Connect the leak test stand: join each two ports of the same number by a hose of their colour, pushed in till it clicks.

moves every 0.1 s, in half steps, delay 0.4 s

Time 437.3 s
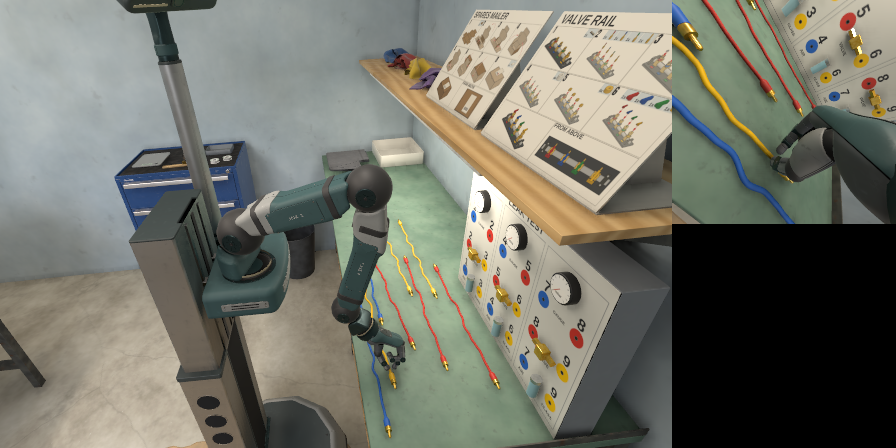C531 R527718415504596473599500514003t515534624i516560625m506544574e513581418

R500510500
R500510500
R500502500
hold
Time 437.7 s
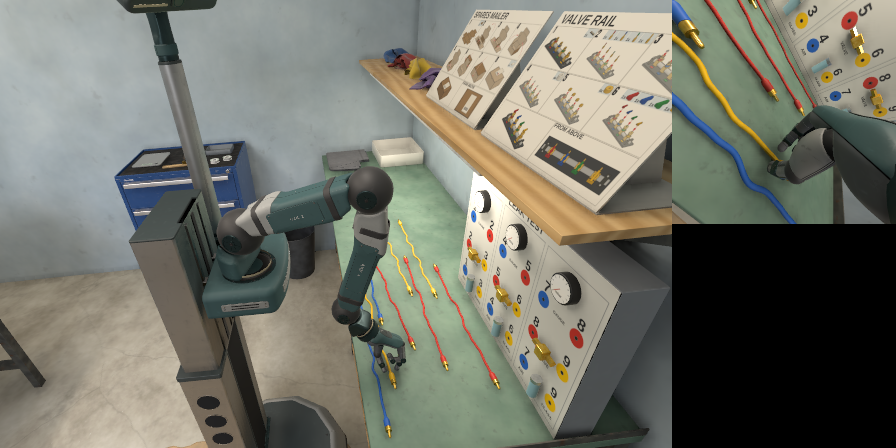C531 R527720415504596473599500514010t515529625i515564625m506544575e514582418

hold
hold
hold
hold
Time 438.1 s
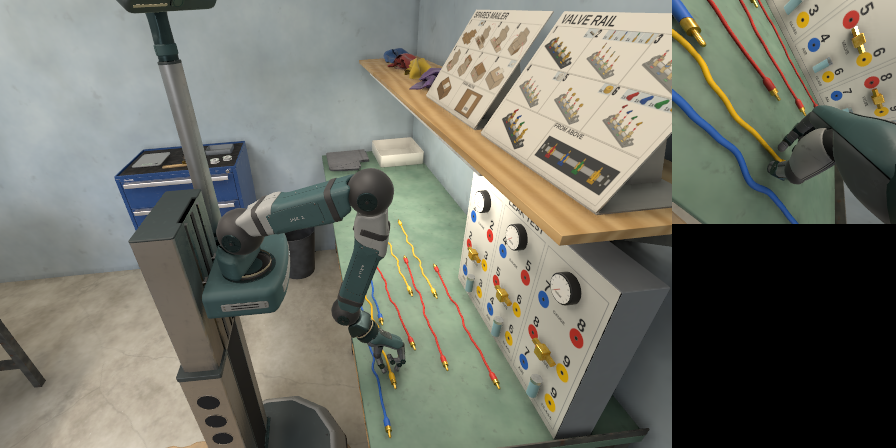C531 R527720415504596473599500514010t515529624i515564625m506544574e514583417

Rt500502500i500499500
R500504500t500506500i500495500
R500506502498498498500
R500506502492490499500t500506500i500495500
R498508502484480497500t501505500i501494500
R496508504473470494500t501506500i501494500
R492510505465462490500t500506500i501493500
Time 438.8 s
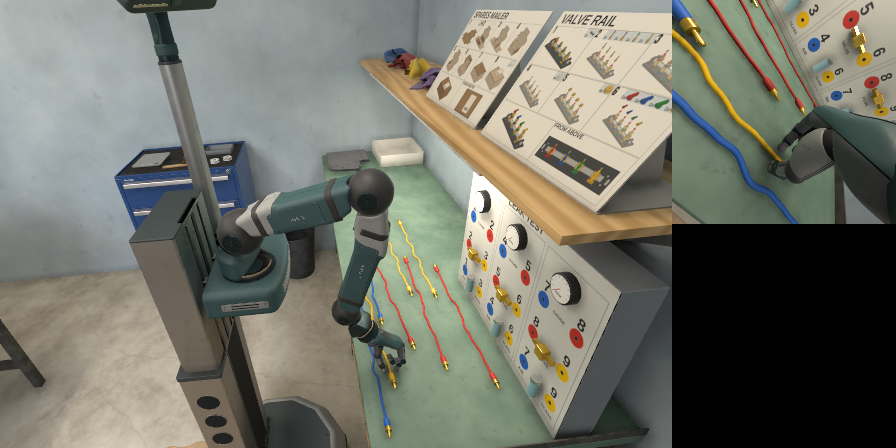C531 R527720415504596473599500514009t515530625i515564625m506544574e514583417

R490512505461460485500t500506500i501492499
R490512507459460481500t500507499i501491498
R492514505456462479500i501493498
R492516503458468475500t501509497i502489497m500500499
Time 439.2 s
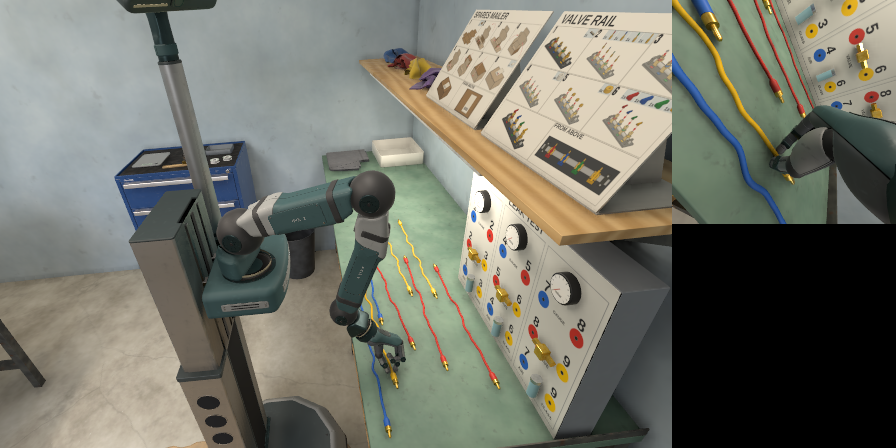C531 R527720415509594466597499524000t515536625i516559626m506544574e515585419

R492514503464476476500t501513495i503485495m500500497
R494512502475484482500t501515494i503483494
R498510500485490489500t501515495m500500497
Rm500500497
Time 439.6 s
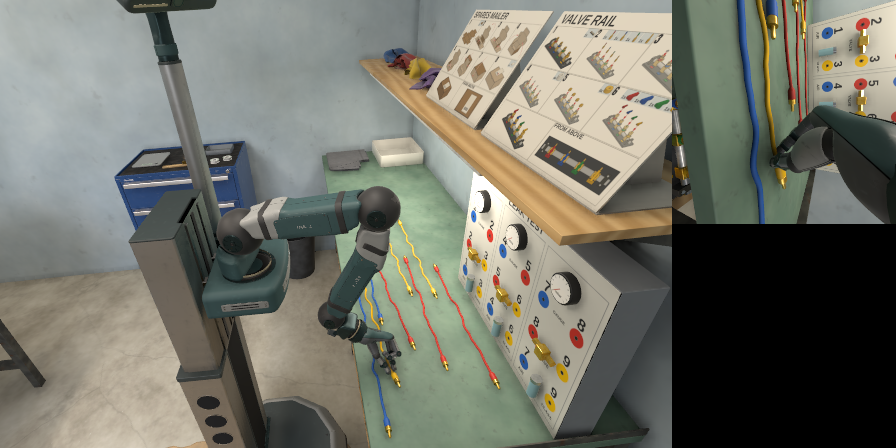C531 R526721415534576445585500553000t515538626i516557627m506544574e519597421

Rm500500497
Rm500500497
Rm500500497
R502506500t501519493i504480493m500500497
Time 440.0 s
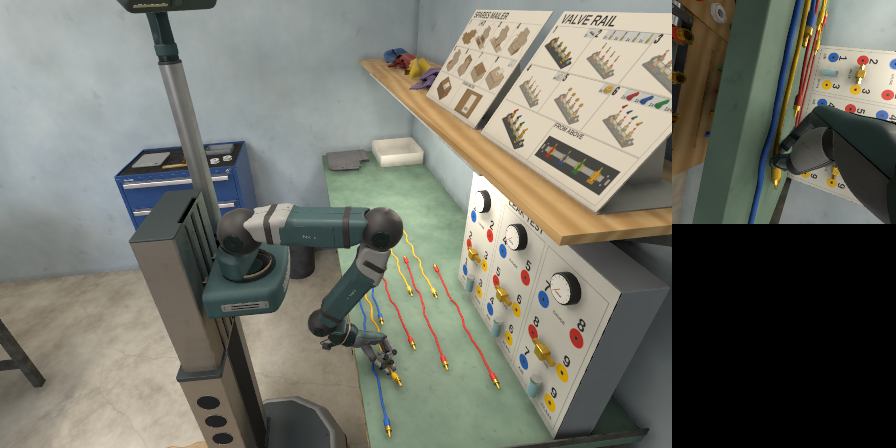C531 R526721415550560438578500563000t516538625i516556627m506544572e520609422

R512496497500500500500t502530487i506469486m500500497
R526488492498500502500t504541478i507459476
R553478482485492509500t502542477i504459475m500501498
R574464473469484516500t503536482i506465481m500501498
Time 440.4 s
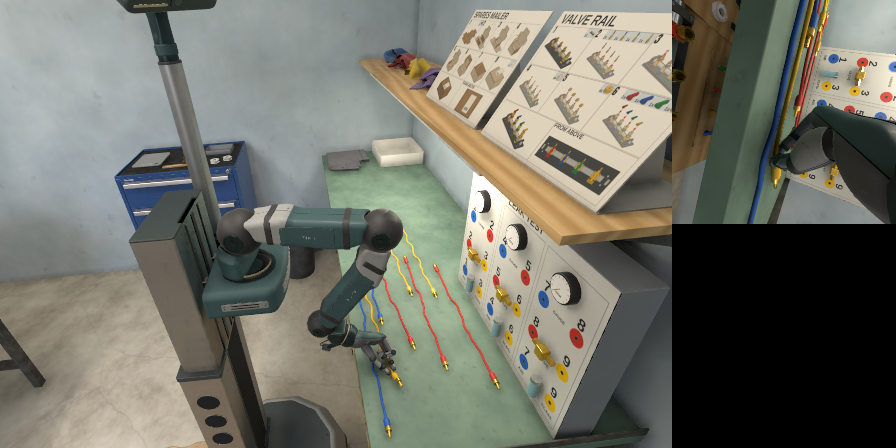C531 R526721415551559437577500563000t516538625i516556627m506544568e521610422

R588462466456474523500t502529488i505472487m500501498
R591470459446468528500t503532486i506469485
R595480453444464530500t503535483i507465482
R594486445444462532500t504539480i508462479
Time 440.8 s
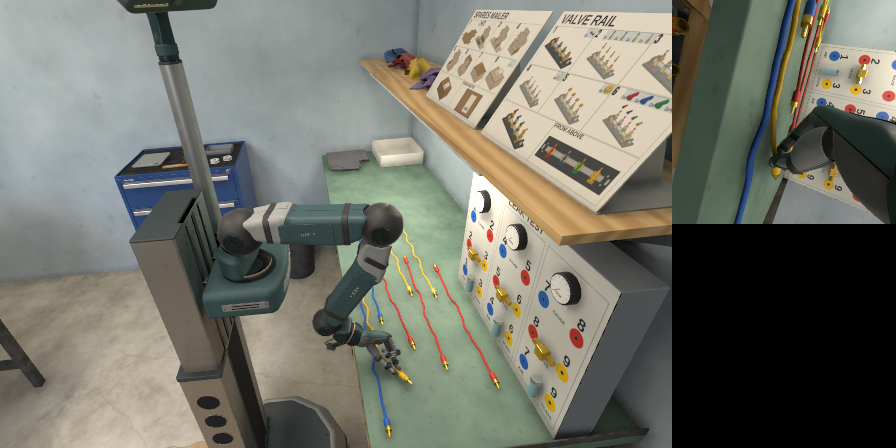C531 R530719414551558437577501564000t516538626i517555627m506544565e520603422

R592488441446462532500t505542477i509459475
R592490437448460534500
R591490433450458534500
R589492431452454535500
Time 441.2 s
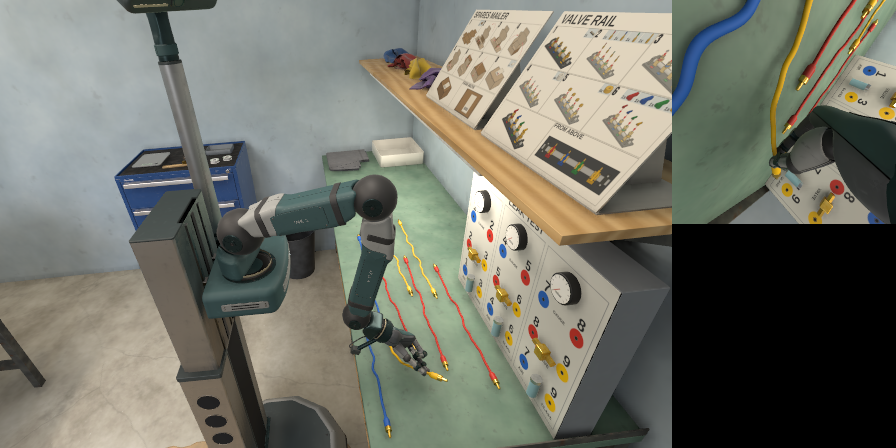C531 R551711405557542429558541571000t516538626i516555626m506545563e516586420

R587494432456454535500
R585494434460454533500
R576496442474468522500
R563496453485482513500
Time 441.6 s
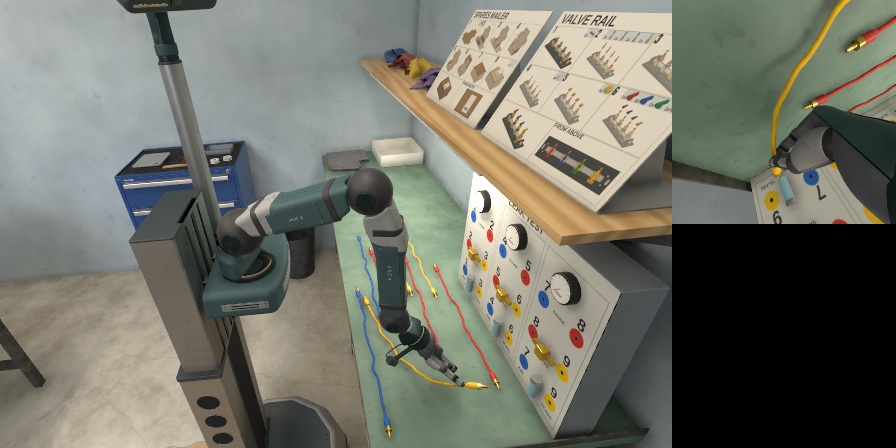C531 R568708394567532432529572562000t516538626i516555626m506545563e513582415

R542500469
R527500482t503536482i507465481
R511502491t502529488i505471487m500500499
Rt501523491i504478491
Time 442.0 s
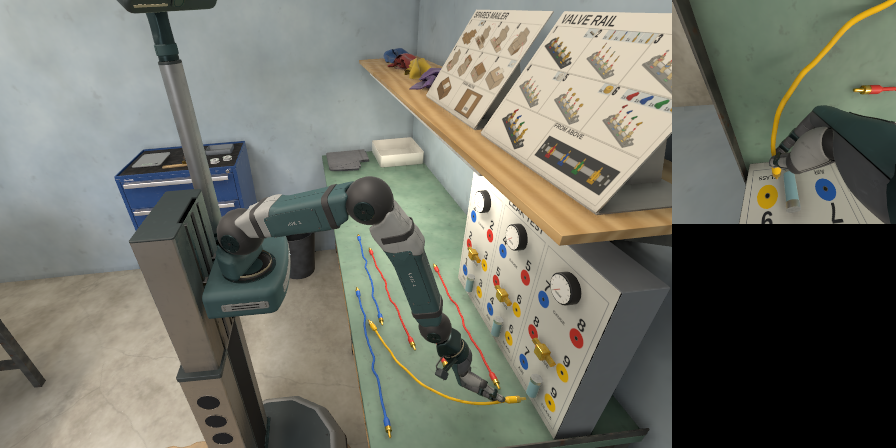C531 R588706379580530448491591539000t516538626i516555626m506545563e513585410

hold
Ri504478491
Rm500500501
hold
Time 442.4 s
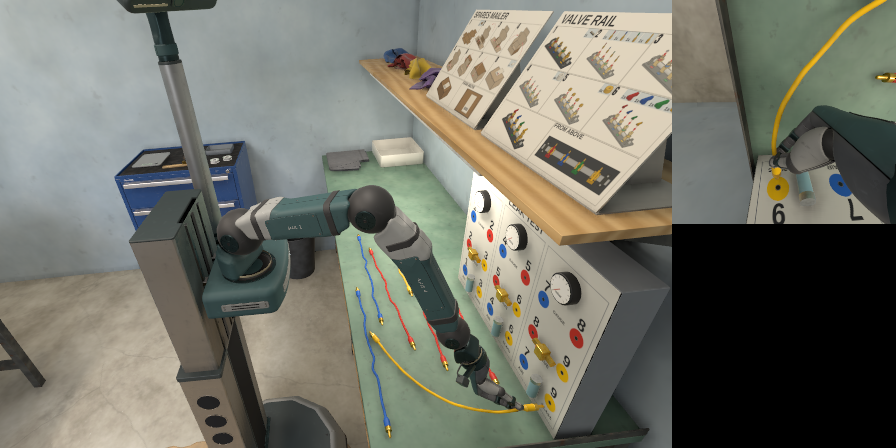C531 R595706375580531449488592537000t516538626i516555626m506545562e513588408

hold
hold
hold
hold
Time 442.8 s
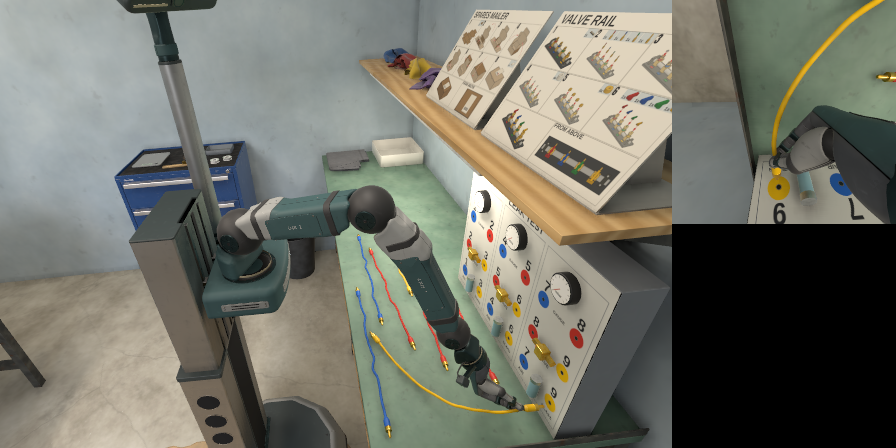C531 R595706375580531449488592537000t516538626i516555626m506545562e513588408

hold
hold
hold
hold
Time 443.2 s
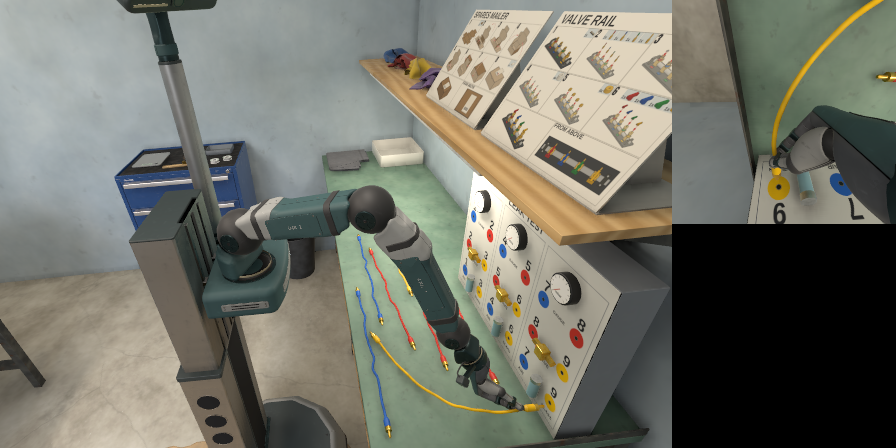C531 R595706375580531449488592537000t516538626i516555626m506545563e513588408

R506500504500500496500
R510498505500500494500
R510498505500500494500
R508500503498498496500
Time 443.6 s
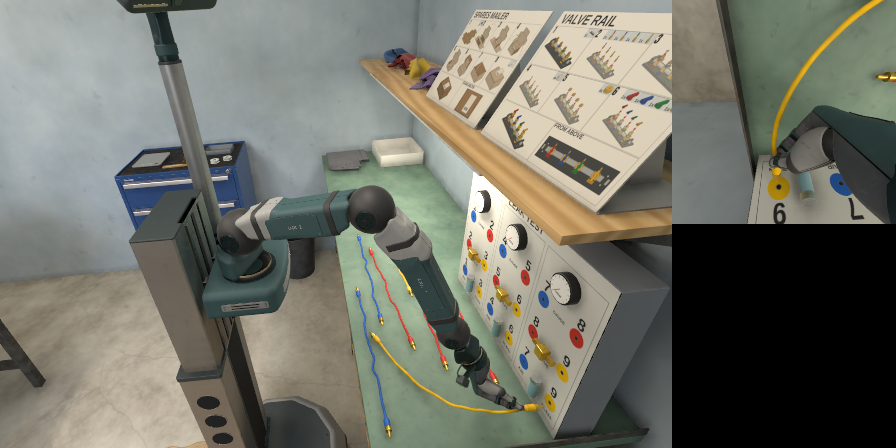C531 R595706375580531449488592537000t516538626i516555626m506545563e513588408

hold
hold
hold
R502500502
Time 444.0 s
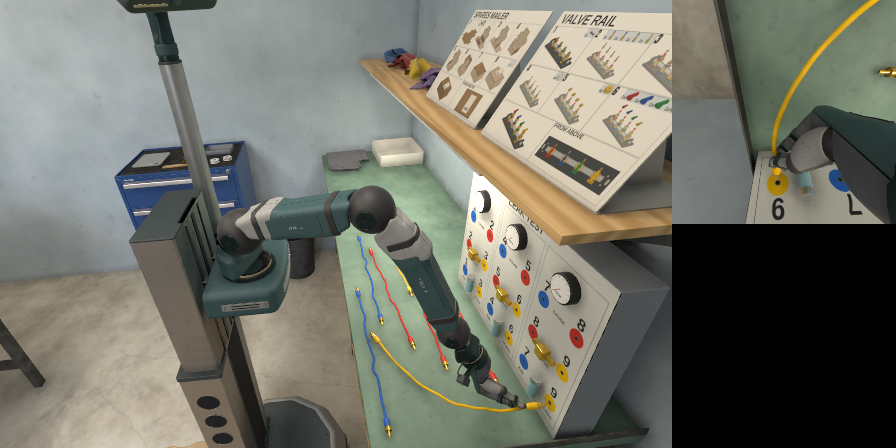C531 R596705376581528449491593537000t516538626i516555626m506545563e514589409

R504500502
R506500502
R508500501
R510500503
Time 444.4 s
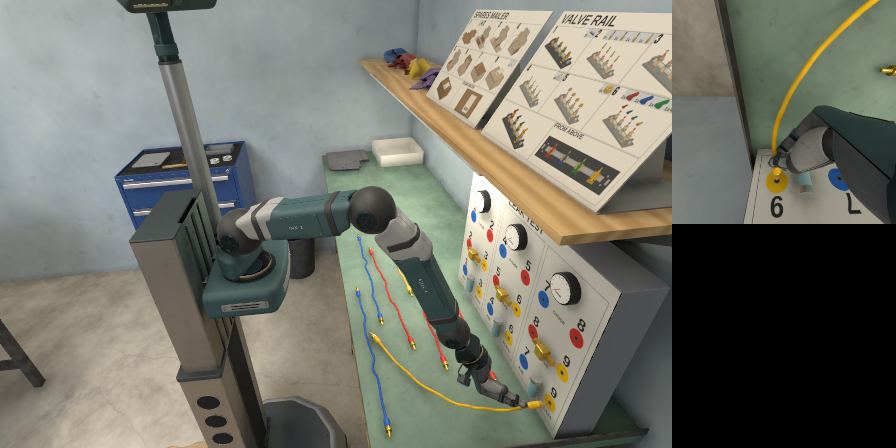C531 R597705376582527449491593536000t516538626i516555626m506545563e514589409

R512500503500500500500
R514502503500498500500
R516502505
R520502505t502527489i505474488
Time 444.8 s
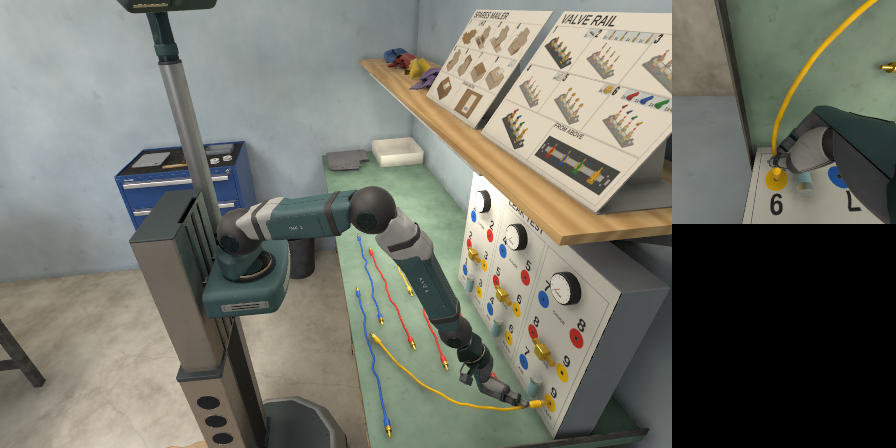C531 R598704376582527449491593536000t516538626i516555626m506545563e514589409

R526500504t502531487i506470486
R528500502t503534484i507466483
R528498502500498498500t504537481i508463480
R532498504t504541478i508460477
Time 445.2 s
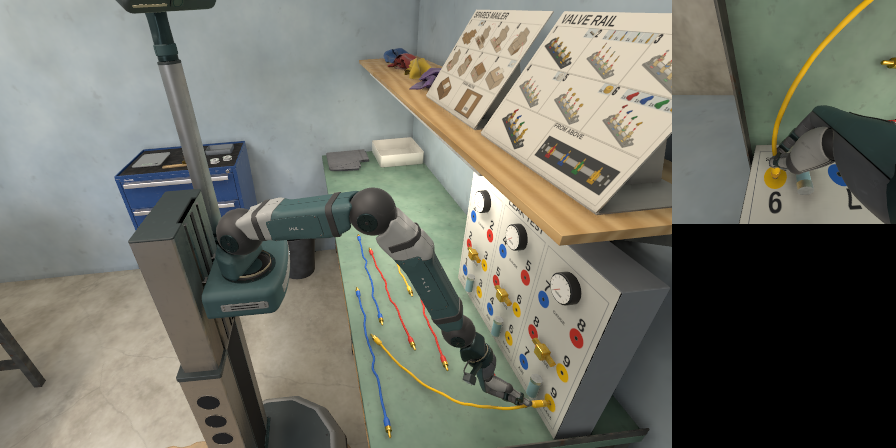C531 R600705377582528450491593536000t516538626i516555626m506545563e514590410

R532500504t505542477i509459475
R532498502498496498500
R530498504t504542477
hold
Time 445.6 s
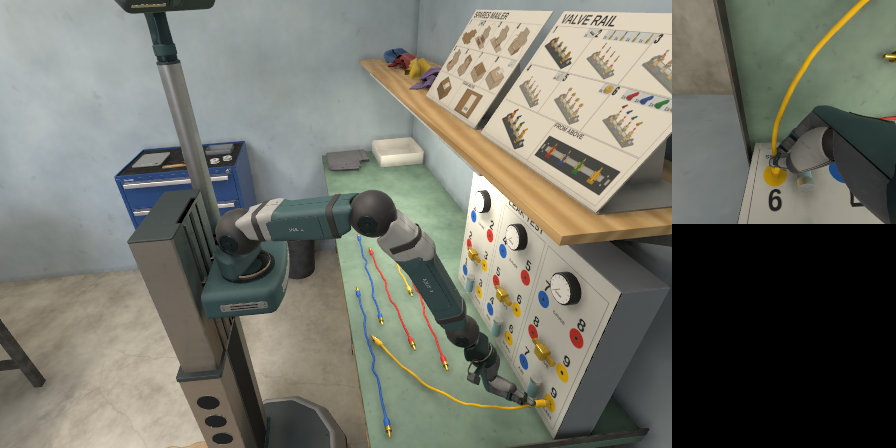C531 R602705377582528450491593537000t516538626i516554626m506545563e515592410

hold
hold
R516498501500500498500i508460476
R508498501t502529486i505472486m500499503
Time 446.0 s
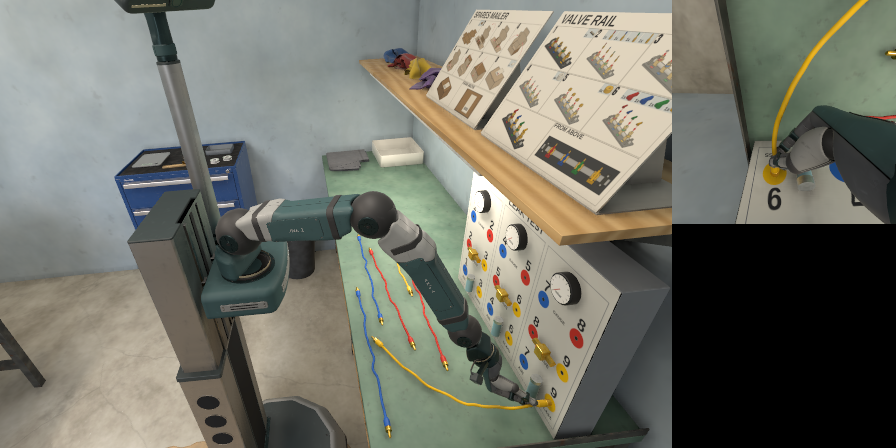C531 R604705377582528451490593536000t516538626i517554626m506545563e515593410

R502498504t500504496i501497497m500498507
R497496508t499486499i499517500m500499506
R484490523498496500500t498482499i498519499m500499508
R463486539502498500500t498482500i498519499m500500502
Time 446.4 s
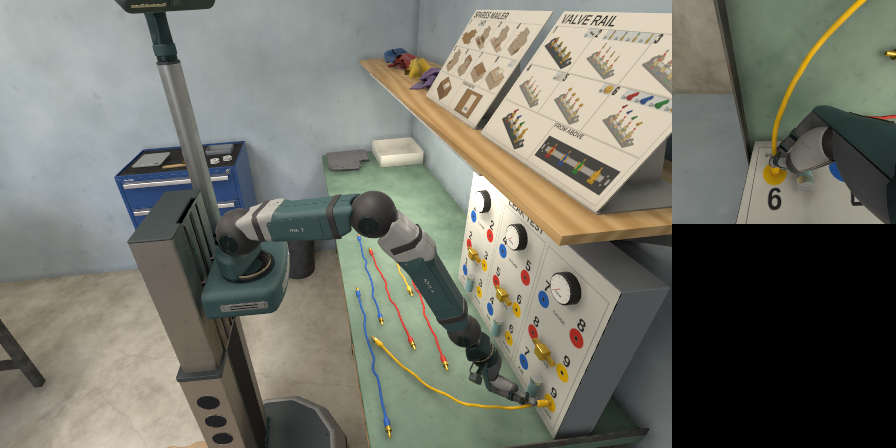C531 R603705377582528450491593537000t516538626i516555626m506545563e515592410

R433480549516514495500t499492500i499507499m500500502
R412476554529532488500t500498500i500501500m500500502
R395480548539544485500m500500503
R389488540543550485500i500499500
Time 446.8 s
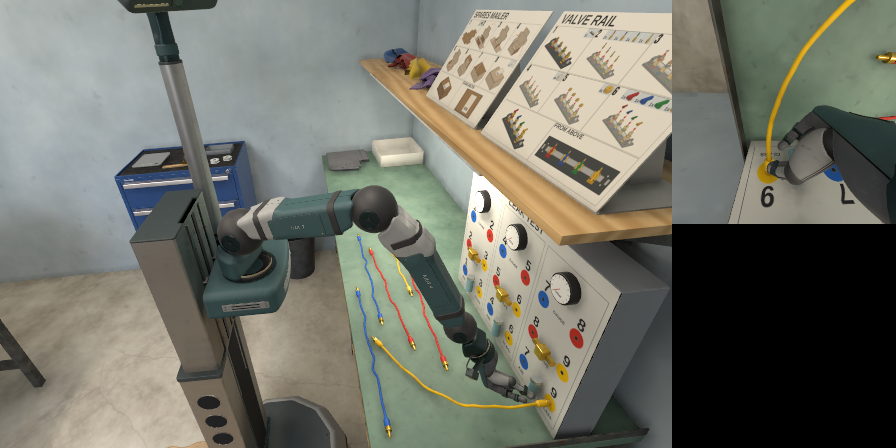C531 R601703380583527452490593536016t515525624i515570626m506543571e515590411

R397496549545548485500i500499500
R409502569545544485500
R416504582547540485500
R416504586547540487500
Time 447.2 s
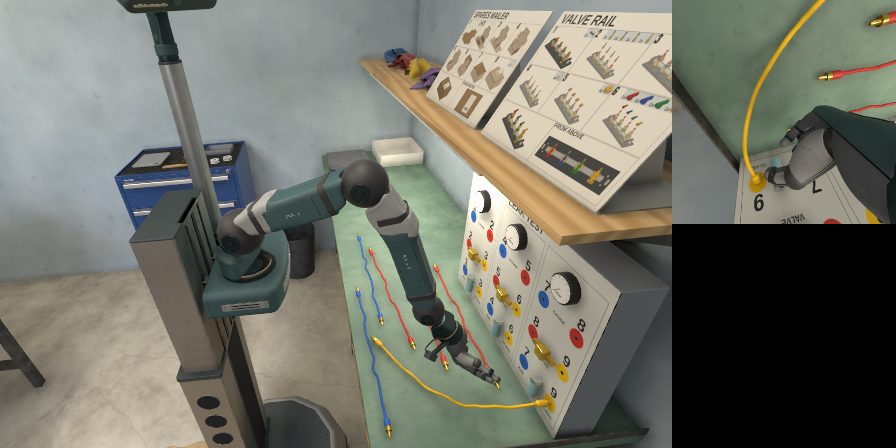C531 R585699389575531442505585552023t515520624i515574625m506543573e511577415

R411506579549540488500
R407510571551542488500
R405518567553544488500
R406526565555546490500
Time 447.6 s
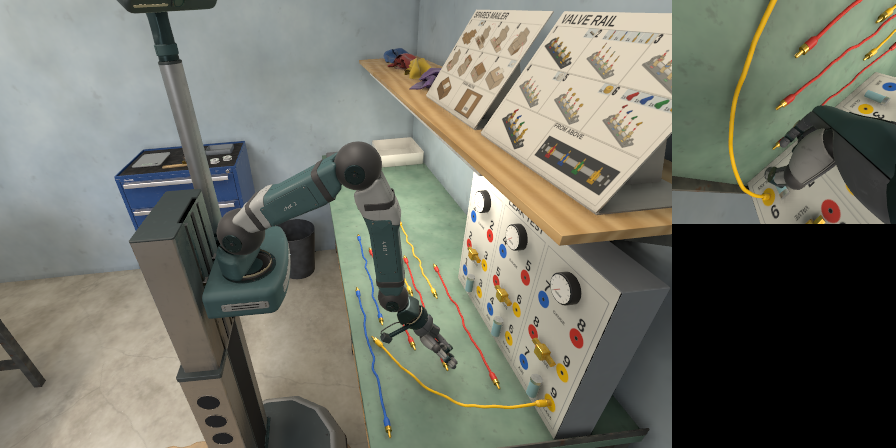C531 R562699404557547432536560571023t515520624i515573625m506543574e508569421

R408534559556544492500
R412538552552540492500
R421536540540530495500
R434530527528520496500
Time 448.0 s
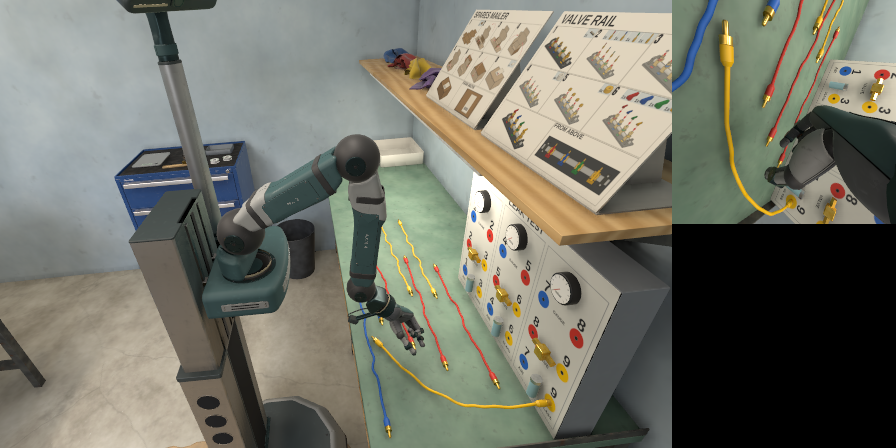C531 R545701417543564437559532574022t515521624i515573625m506543574e508568427

R453526513514510499500
R472522506
R488514501500500500500
hold
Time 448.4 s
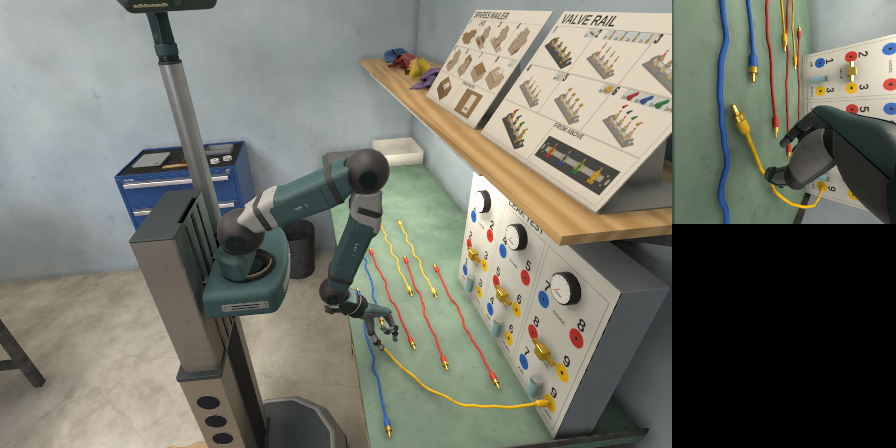C531 R524709429531583454580503559022t515521624i515573625m506543574e513577432

hold
hold
R508504505500498500500t500505500i500495500
R515506513500496500500
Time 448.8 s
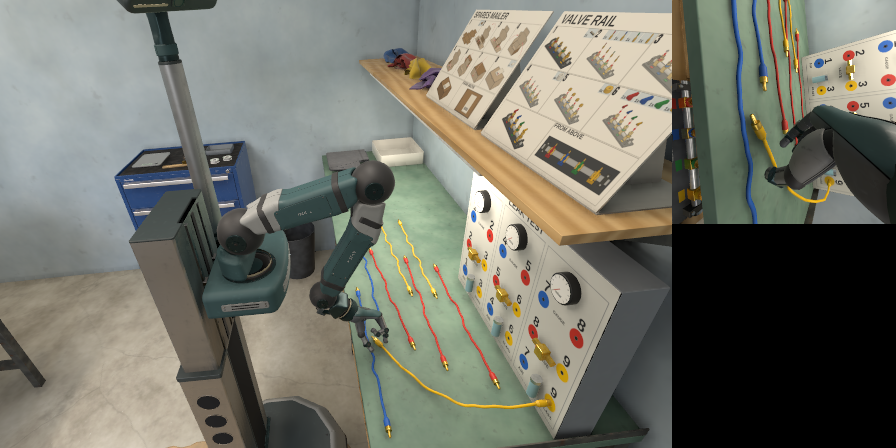C531 R519712430530585456582500557022t515521624i515573625m506543574e516585433

R521516517500494500500i500495500
R521526519500494500500t500504500i500495500
R515536513i500495500
R509538507t500504500i500495500
R502530504t500504500i500495500
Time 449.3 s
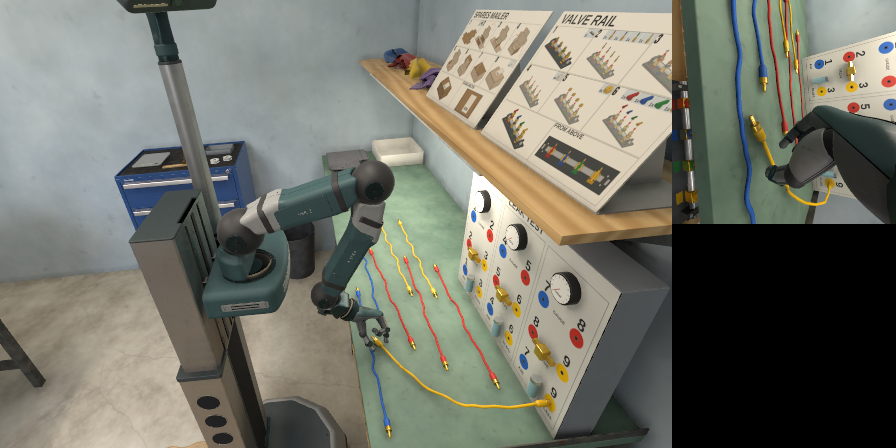C531 R521713431531585457581500558017t515524624i515570625m506543574e516585434

R500520502t500504500i500495500
Rt500504500i500495500
Rt501504500i501495500
Rt500504500i501493500
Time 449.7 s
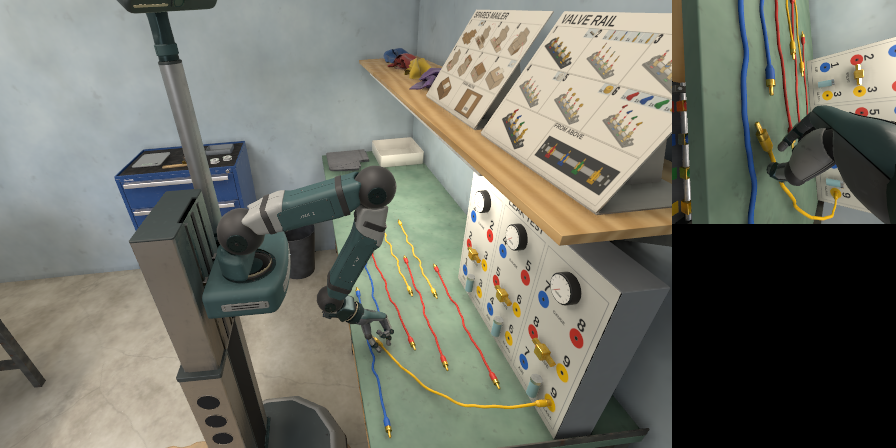C531 R524718433532585458580500560012t515527624i515565626m506543574e518590437

R500506498500502502500t500504500i501493499
R502506498507508508500t500504500i501491499
R506506500515516511500t500504500i501491498
R510504499525528516500t500504500i501491498
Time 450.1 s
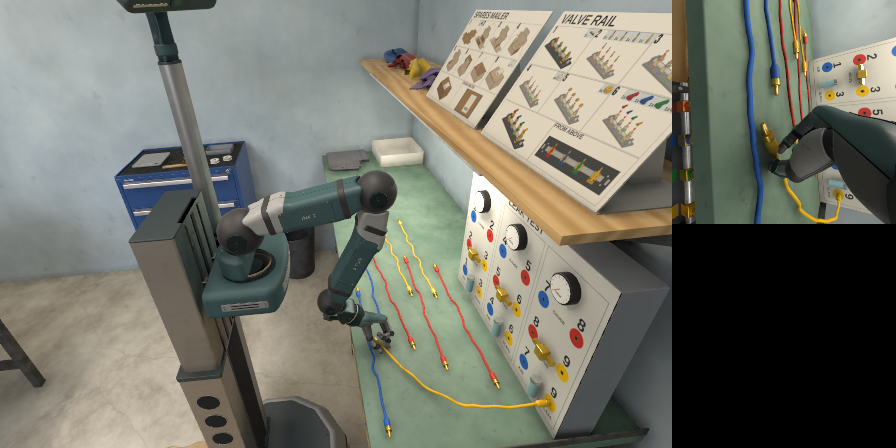C531 R524720434533585458580500561004t515532624i515560626m506543574e519592437

R512504499531538520500t500506500i501492498
R516504499535544518500t502505498
R518504499537548515500t503510497i502490497m500500498
R518506499537550511500t504515495i503485494m500500497
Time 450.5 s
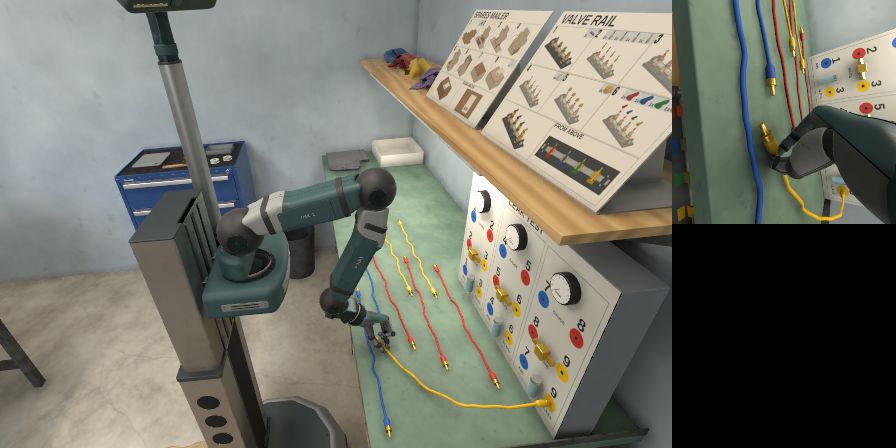C531 R525720434528588461583499556000t515535625i516555627m506543574e518590437

R518506497535550508500i502486495m500500497
R516506495534550504500t503515496m500500497
R516508495534550500500m500500497
R514508493534550498500m500500497
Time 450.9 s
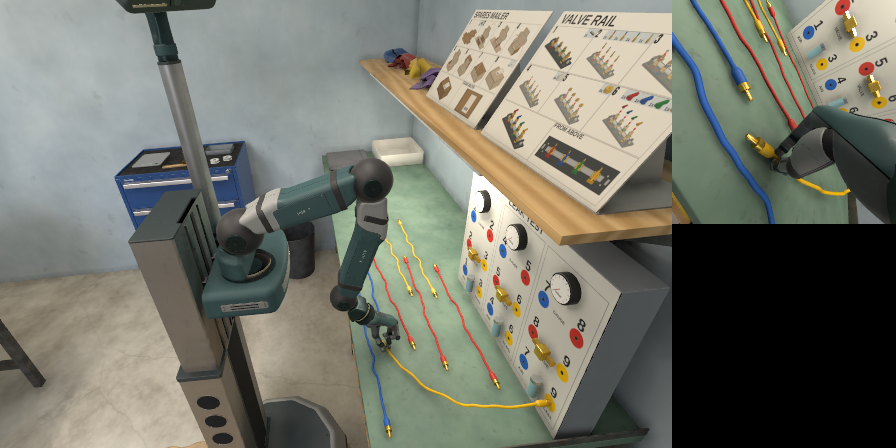C531 R526720434510596475594499534000t513534625i516552626m506543574e516583434

R511508491536552493500m500500497
R511508491535552491500m500500497
R509508489535550487500m500500497
R507508489535548483500m500500497
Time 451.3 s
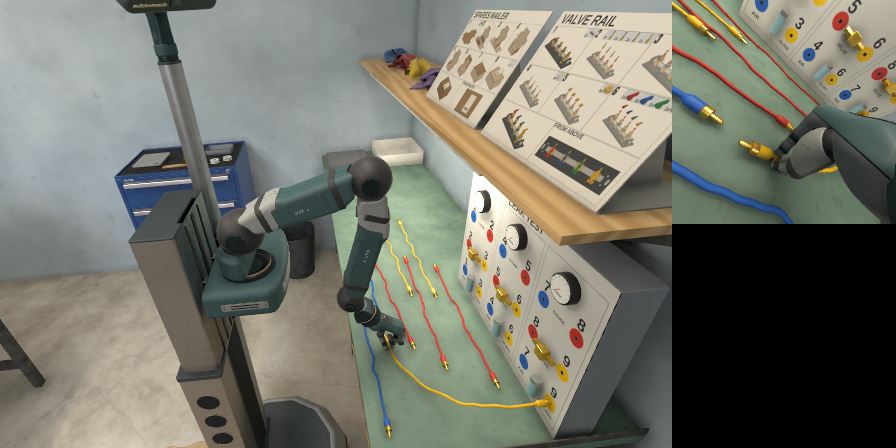C531 R529720435500600501600500495000t513534625i517551625m506543570e515581431

R505510490535546481500
R503510490534544477500m500501498
R501512488536542473500
R501514488536540467500m500501499
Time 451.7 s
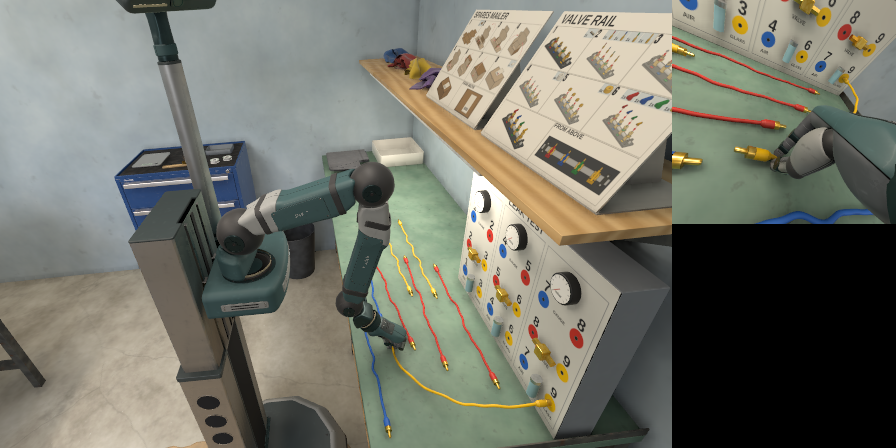C531 R532720434509597524592501461000t513535625i517551626m506543566e516584428

R501516490535536463500
R499516492535532459500
R499518492533526460500
R499518492527520464500
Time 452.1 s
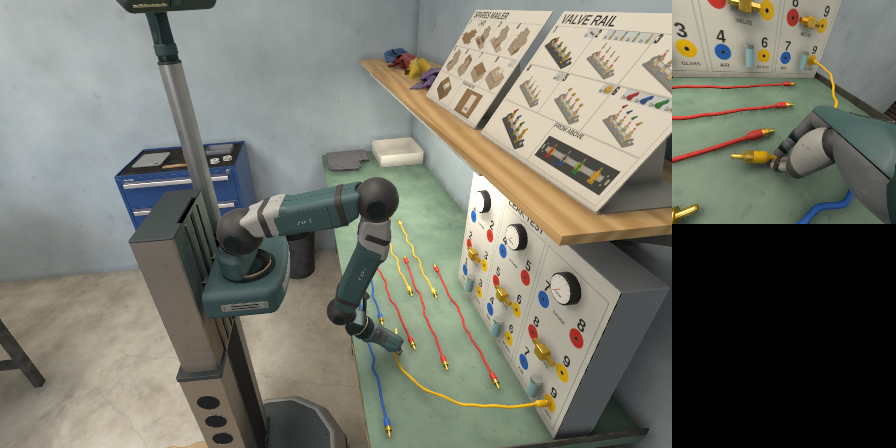C531 R533720433530588538578501438000t513535625i517551626m506544564e518593425

R499516492520514472500
R500514494511508483500
hold
hold
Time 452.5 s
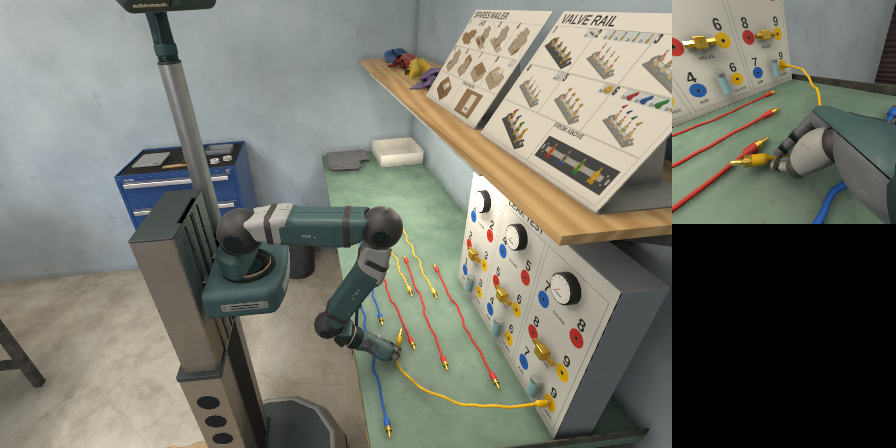C531 R534720431563562548560501420000t513535625i517551625m506545563e521611424

hold
hold
R504492496
R508472493t504524491i504478490m500500501
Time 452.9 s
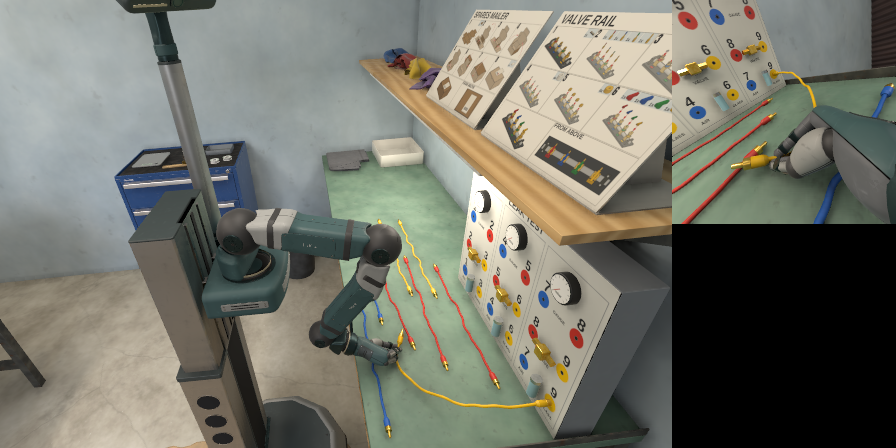C531 R534721431573548549555502416000t513535625i517551625m506545563e520621423

R517440481504506504500t506535483i507467481
R526418468511512507500t505533485i506470483
R542416449515518511500t504525490i504476489m500501499
R557426434517522515500t504521492i504480491
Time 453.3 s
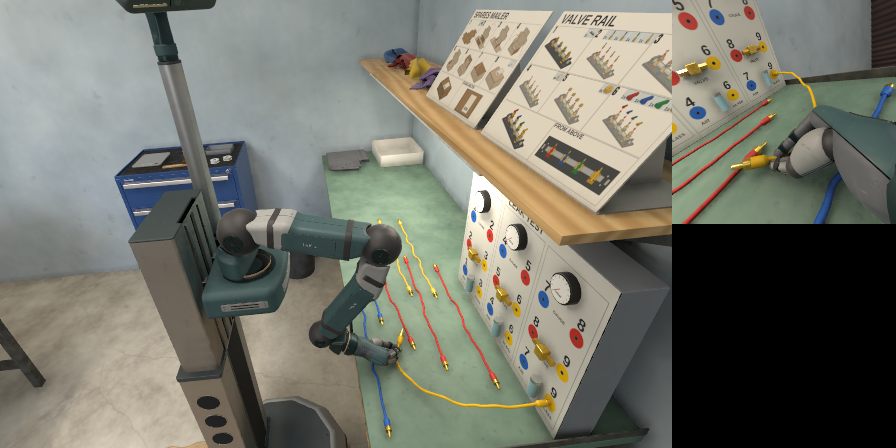C531 R534720431573548549555502416000t513535625i517551625m506545563e520620423

R569440423519524515500m500500499
R572448417519526515500t504524491i504478490
R572454415519526515500t505527489i505474487
R572454413519524515500t505531487i506471485
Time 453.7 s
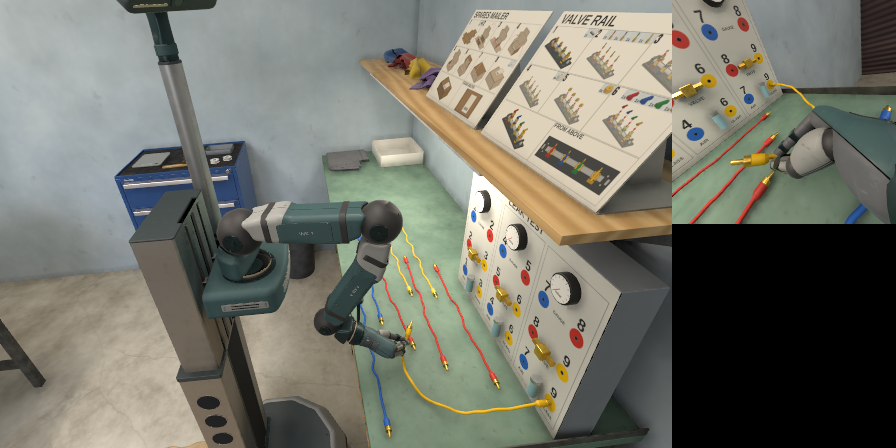C531 R539706425574549546548509413000t513535625i517551626m506545564e519599419

R572454413519524513500t506534485i507467482
R574454412519522513500t506537482i507464479
R576456414519522513500t507540479i509462475
R578460416519520515500
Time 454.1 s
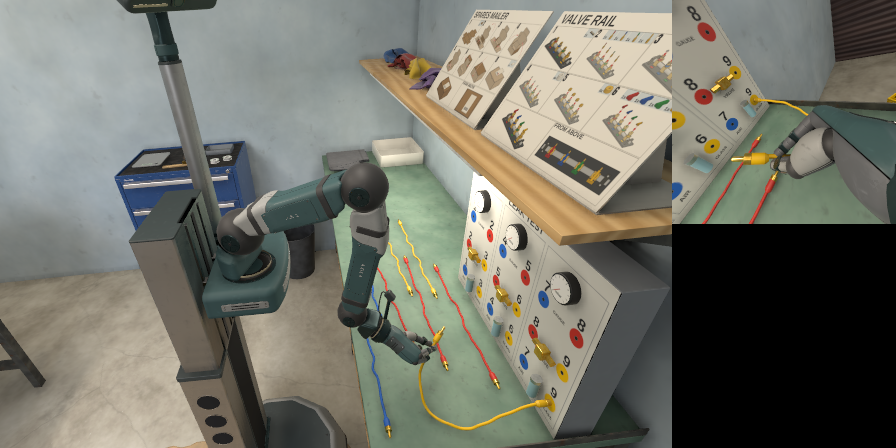C531 R554694408576551540530526408000t513535625i517551626m506545563e509575412

R583468422517518513500
R585476430515516511500
R580486446511510507500
R567492459
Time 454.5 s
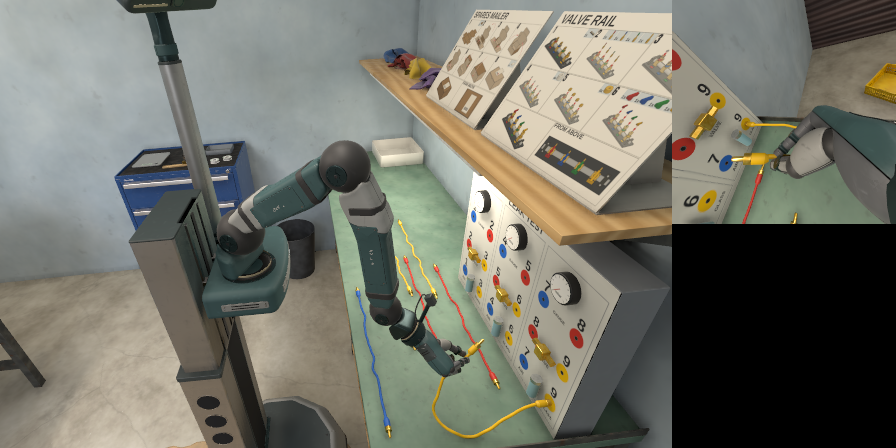C531 R570684391578552534513541410000t513535625i517551626m506545563e501564409

R546498473
R527502484500500500500
R514502493t506537481i508464478
Rt505531487i506470484m500500499
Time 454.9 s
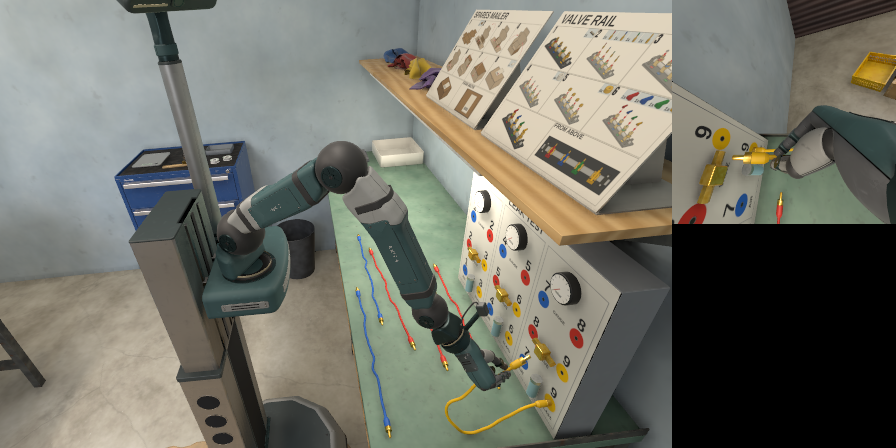C531 R587678377578555532499551414000t513536625i517552626m506545563e500564406

Rt504523491i504477489m500501498
Rt504521493i504479491m500500499
hold
Rm500500501
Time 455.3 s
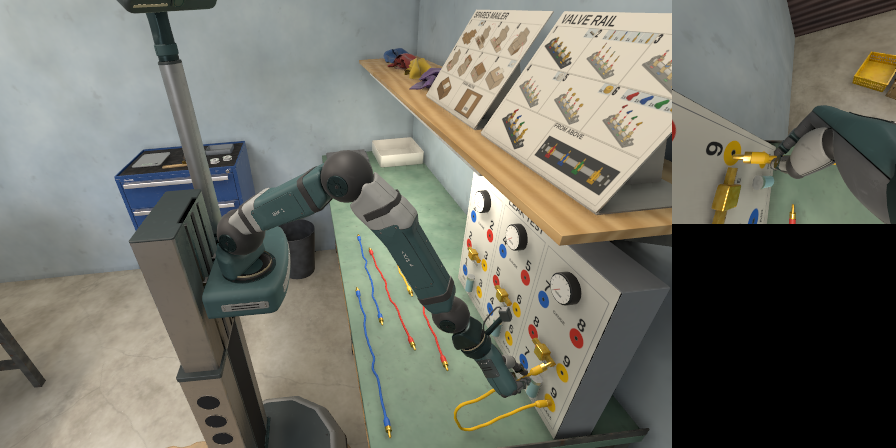C531 R594678374577555532499551414000t513536625i517552626m506545563e502568405

Rm500500501
hold
hold
hold
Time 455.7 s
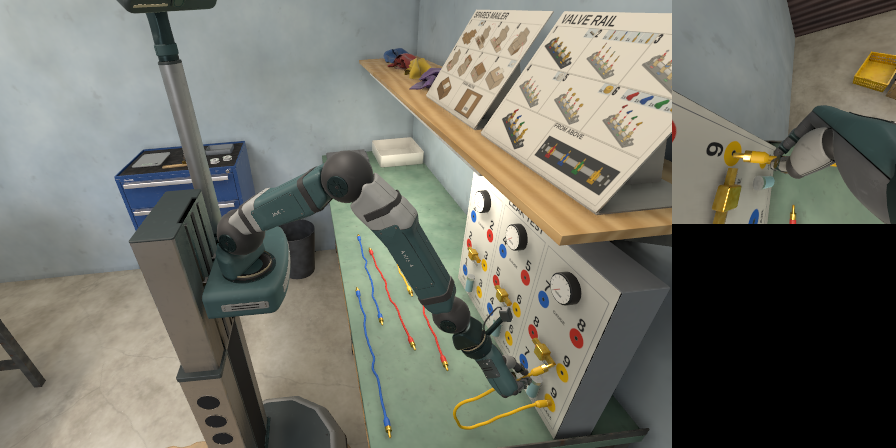C531 R594678374577555532499551414000t513535625i517551626m506545561e502568405

hold
R502504500503500508500
R504506498507500518500
R506504498510500525500
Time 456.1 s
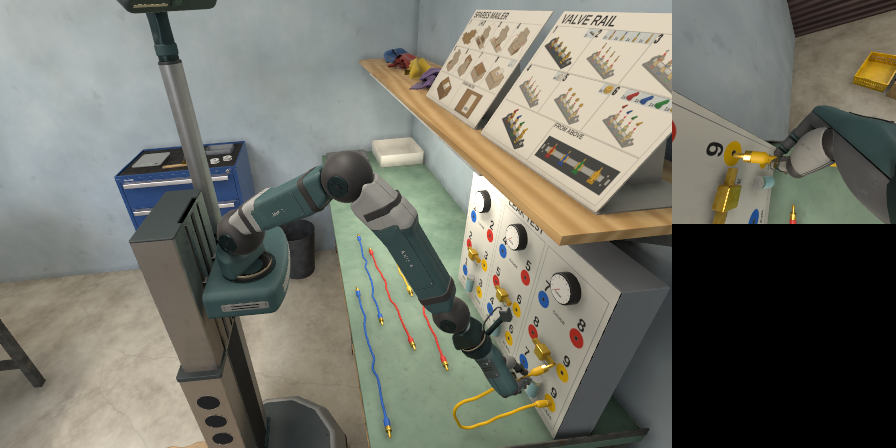C531 R594678374577555532499551414000t513535625i517551626m506545562e502568405

R508502497512500529500
R508500497514500531500
R510498497514498533500
R510494497512498531500
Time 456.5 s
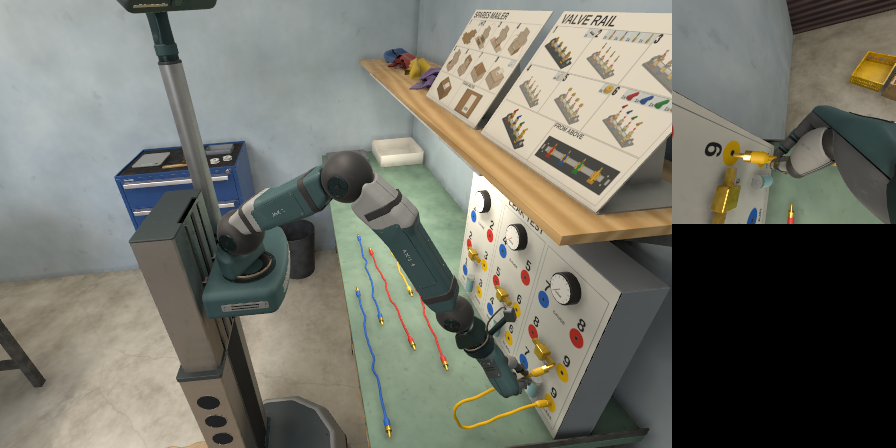C531 R595678374574558533496553415000t513535625i517551626m506545562e502568405

R510494497512498529500t505525490i505476488
R510498497507500518500t504524491i504477490
R510502499503500508500t505525490i505476488
Rt504521492i504479491
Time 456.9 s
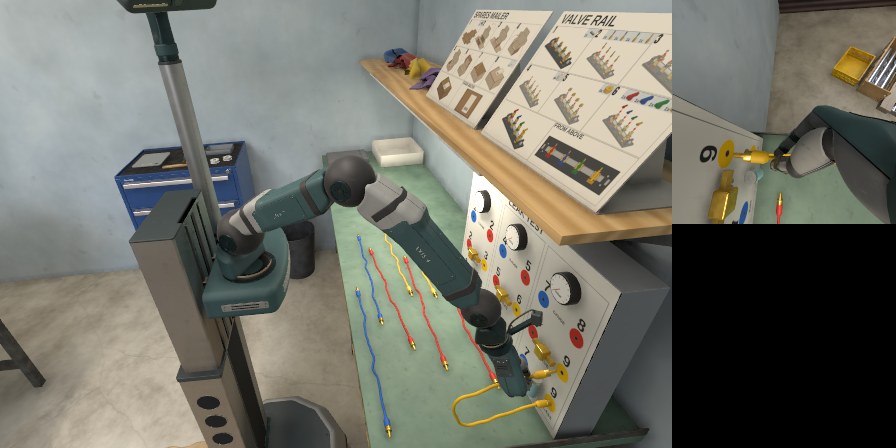C531 R596679373560570539484558420000t513535625i517551626m506545562e504571404

hold
hold
hold
hold
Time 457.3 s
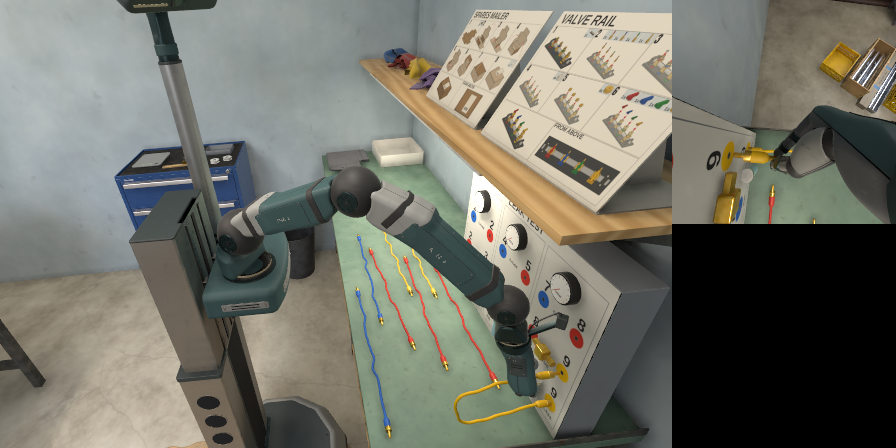C531 R597678373550575543476560424000t513535625i517551626m506545562e506576403

hold
hold
R500502500500500500500
hold
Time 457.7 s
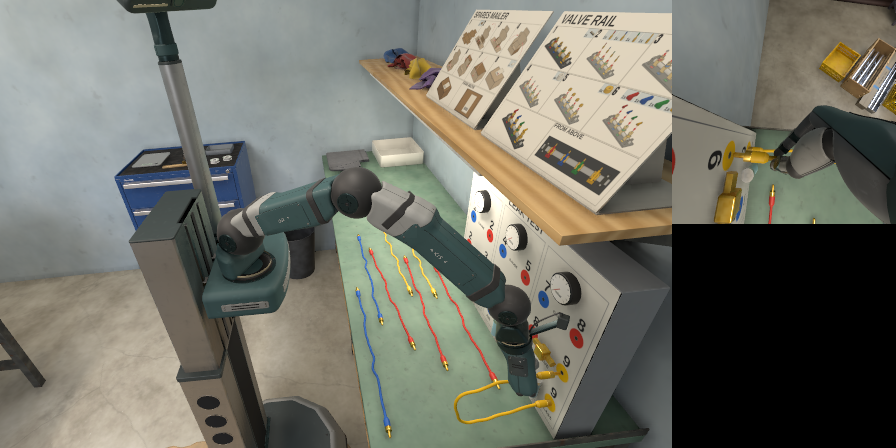C531 R598678373550575544476560424000t513535625i517551626m506545562e506576403

R502502502
R504504502
R508504503500498500500
R508502501
R510500501
R510498499
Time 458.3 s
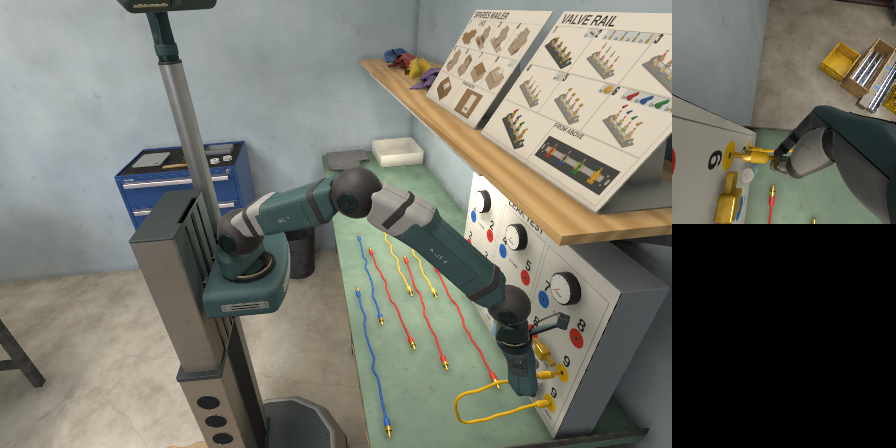C531 R598678373550575544476560424000t513535625i517551626m506545562e506576403

R512498499
R516498499
R520498499t505525491i505476489
R524500500500498498500t505529488i505472486
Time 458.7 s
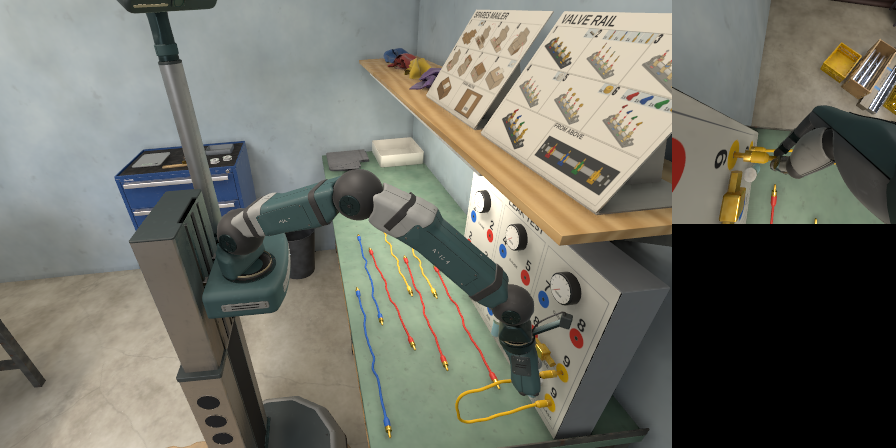C531 R599678373549575544477560424000t513535625i517551626m506545562e507577404

R526502502t506532485i507469483
R526502504t506536483i507466480
R528500504t507539480i508463477
R530500504500498498500t507540479i509461475
